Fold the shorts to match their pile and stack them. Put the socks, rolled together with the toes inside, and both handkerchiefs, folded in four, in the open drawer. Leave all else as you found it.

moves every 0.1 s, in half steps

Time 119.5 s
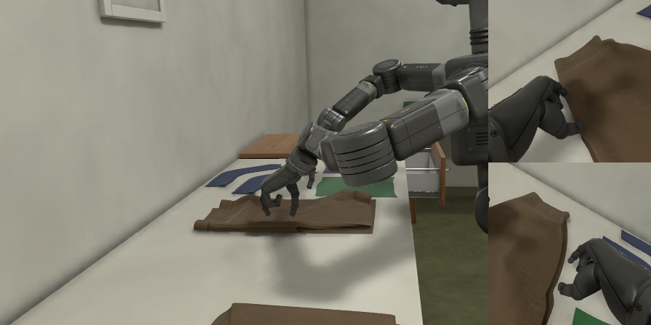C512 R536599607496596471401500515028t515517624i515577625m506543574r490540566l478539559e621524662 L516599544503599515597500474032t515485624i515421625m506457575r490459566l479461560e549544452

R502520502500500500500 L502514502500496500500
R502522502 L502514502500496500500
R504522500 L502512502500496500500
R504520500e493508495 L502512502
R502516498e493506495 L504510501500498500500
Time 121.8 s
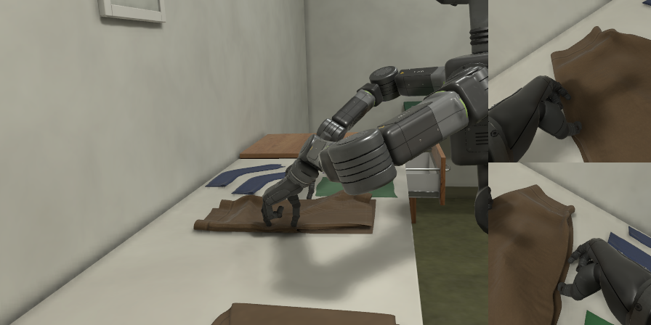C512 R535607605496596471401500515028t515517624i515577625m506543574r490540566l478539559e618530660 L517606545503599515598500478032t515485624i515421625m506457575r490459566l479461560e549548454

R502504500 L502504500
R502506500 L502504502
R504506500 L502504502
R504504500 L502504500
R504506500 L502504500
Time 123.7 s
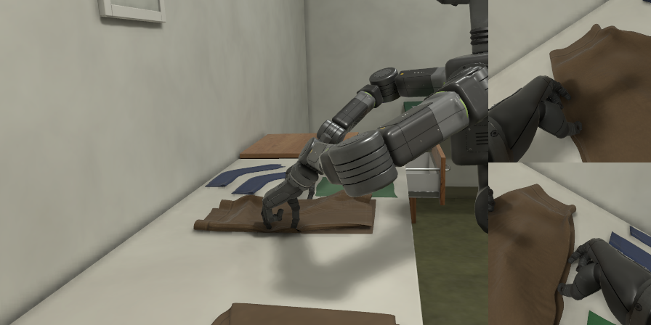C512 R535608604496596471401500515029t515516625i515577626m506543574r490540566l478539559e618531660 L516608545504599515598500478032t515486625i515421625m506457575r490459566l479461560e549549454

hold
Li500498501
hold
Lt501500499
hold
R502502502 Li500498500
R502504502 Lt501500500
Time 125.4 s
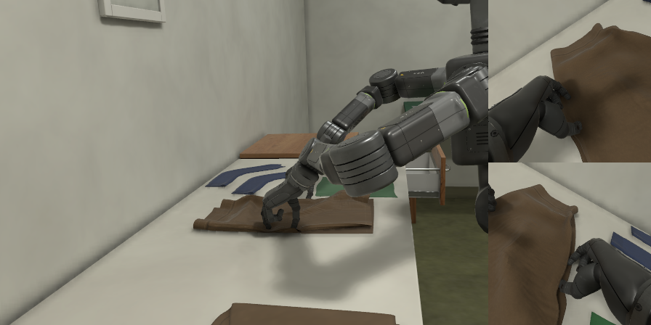C512 R534609603495595471401500514018t516523624i516570624m507543571r490540563l479539557e618532659 L517608545503599515598500478032t515485624i515420625m506457575r490459566l479461560e549549454

Rt499502500m500500497r500500497l500500498 Li499500501
Rt499501500i499500501m500500497l500501498
Rt499503500i500498501m500501499r499501499l500501499 Lt500498500i500503500
Rt500514497i501487497 L502504500t500495500i500506500
Rt502527491i504475491m500501499r500501499l500500499 Li500507500
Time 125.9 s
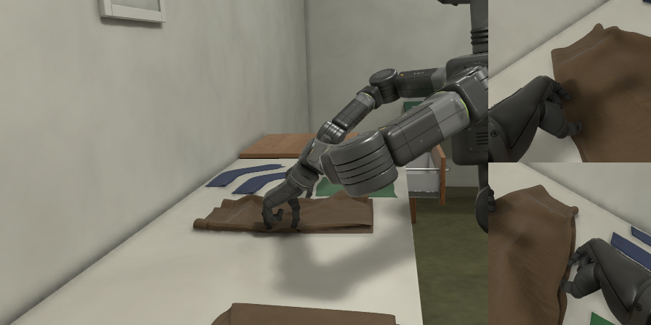C512 R534609603495595471401500514016t516524624i516568625m507544568r490540560l479540555e617532659 L516608545503599515598500478032t515486625i515421626m506457575r490459566l479461560e549549454

R502506502t503533487i505469487m500500497r500501498l500501498
Rr500501497 L504506500t500495500i501508500
R500502502t501515495i501487495m500500497l500501498 Li501508499
Rt502516494i503485494m500500497r500501498l500501498 L504504500t500495500i500509499
R502504502t502520492i504481492m500501498r500501498 Lt500495499i500508499
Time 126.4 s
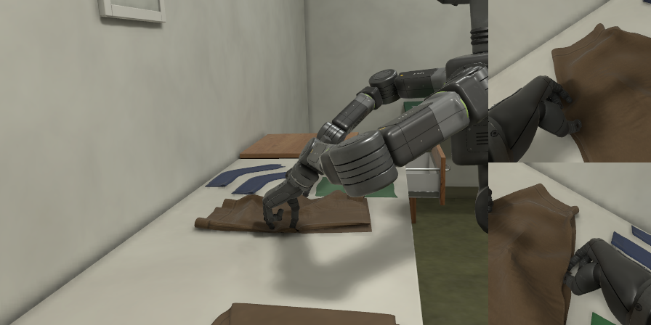C512 R534609603495595471401500514000t516539621i517555622m507544565r490542557l478542552e617532659 L517608545503599515598500478024t515482625i515430626m506457574r490459566l479461560e549549454

Rt503524489i505477489m500501498 Lt500494500
R502506502t502525489i504476488 L502506500i500506500
Rt503526488 Lt499495500i500506500
Ri505475487r500501499 Lt499493500i500506500
R502506502t503526488 Li501508499
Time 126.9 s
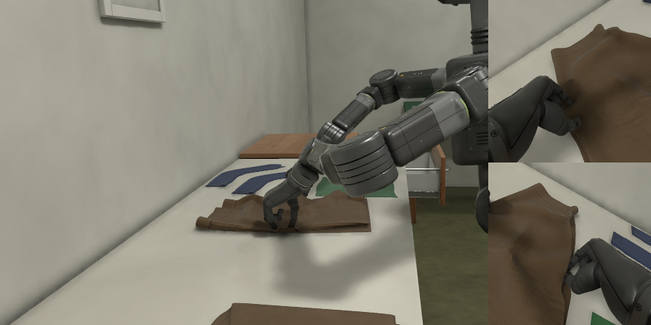C512 R534609603495595471401499514000t516539622i517555623m507545563r490543556l478542551e617532659 L517608545503599515598500478017t515478625i515436626m506457574r490459566l479461560e549549454

Ri505474487 L502504500t500493499i501508499
Rt503527487 Lt500492499i501508499
Ri505474486 L502506500t500492499
Rt503528487i505473486 Li501506500
R502506502 Lt499494500i501507500
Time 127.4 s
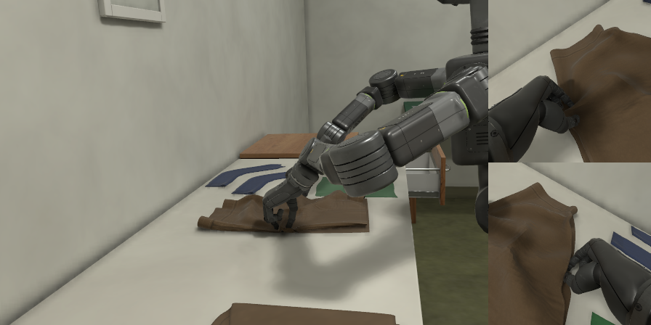C512 R534609603495595471401499514000t516539622i517554623m507545562r490543556l478542551e618532659 L516608545503599515598500478008t516472625i516442626m506457575r490459566l479461560e549549454

Lt499493499i501508499
R502506502t503529486i505472485 Lt500493500i501506499
Rt503530485 Lt500490498i502511497m500500499
L502504500t502477492i505524490m500500497r500500497l500500498
Ri505472484 Lt504465484i507535481l500500497
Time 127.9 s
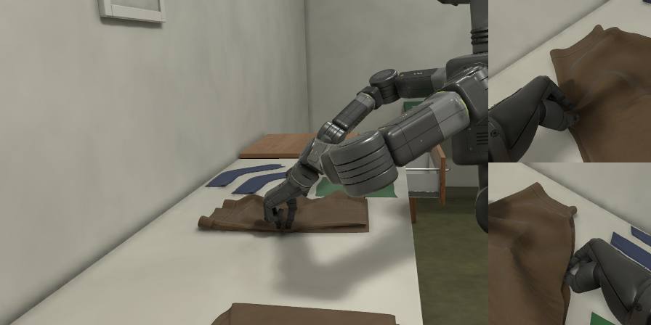C512 R534609603495595471401499514000t516539623i517554624m507545562r490543556l478542551e618532659 L517608545503599515598500478001t516468625i517448626m506457573r490459566l479461560e549549454

Lt504463483i508536479m500500497l501500497
Lm500500497r500500497l501500497
R502504502 L504504500m500500497
Lt504464483i508535479m500500497r500500497l500500497
L502506500m500500497r499500497
R502506502 Lm500500497l500500498
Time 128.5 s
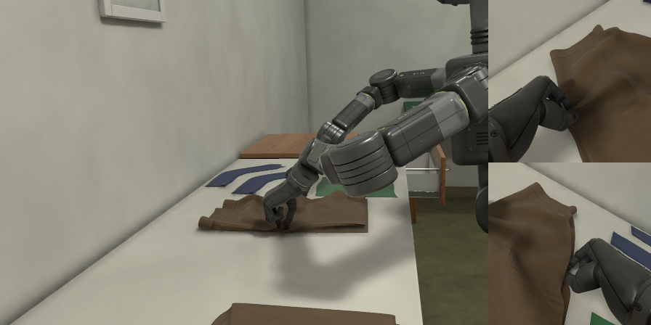C512 R534609603495595471401500515000t516539623i517554624m507545562r490543556l478542551e618532659 L516608545503599515598500478000t516467625i517449625m506456568r490460560l479461554e549549454

Lm500500497r500499497l500499498
Lm500500497
Lr500499498
Lm500499498r499499498l500499499
hold
Lm500499499r500499499l500499499
L504504500r500498499l500499499
hold
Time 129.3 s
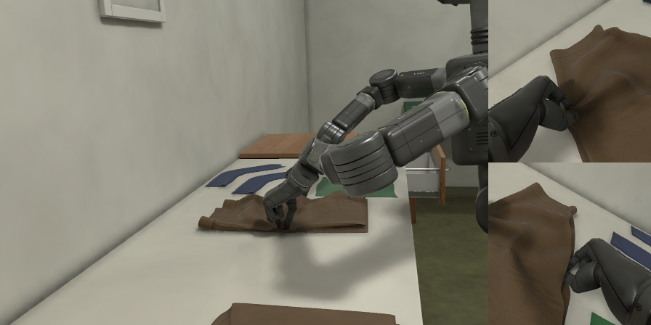C512 R534609603495595471401499514000t516539623i517554624m507545562r490543556l478542551e618532659 L517608545503599515598500478000t516467624i517449625m506455563r490457556l478459551e549549454

L502506500t504464483
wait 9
R502496502 L504496500
R502486502 L504488500
R502476502 L502478500
R502468500500500500500t502524490i504477489l500500499 L502470500
